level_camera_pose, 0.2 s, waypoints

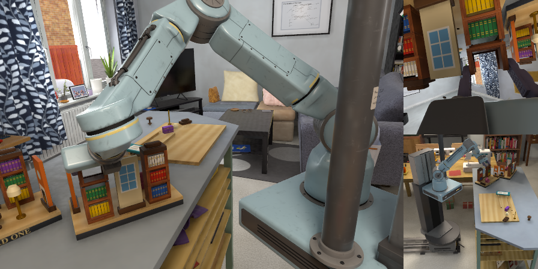R -219 238 545, -37 64 68, -87 2 -49, 56. Camera 393, -1 32 95, 100 4 0
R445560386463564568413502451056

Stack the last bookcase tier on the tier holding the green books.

R445561386463564567413502451053
